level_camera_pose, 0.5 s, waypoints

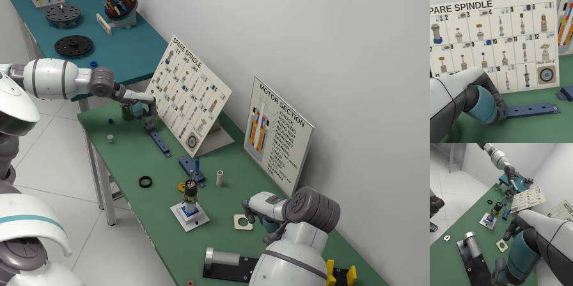R 177 924 612, 0 100 0, -50 -1 87, 27, tips 24 25 133, 25 91 135, 9 54 93. L -177 1102 1198, 29 91 -30, -72 0 -69, 0, tips 21 -47 153, 25 -65 155, 9 -55 84. Base. Camera 1143, 5 70 71, 100 -7 0
R544731403500600500450499587027t500500500i500500500m500500500 L456776550529591470428500431000t500500500i500500500m500500500 B500500500

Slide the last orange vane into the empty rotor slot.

R544731403500600500450499587028 L456765549529591469426500433000t501492497i502509497m500499495
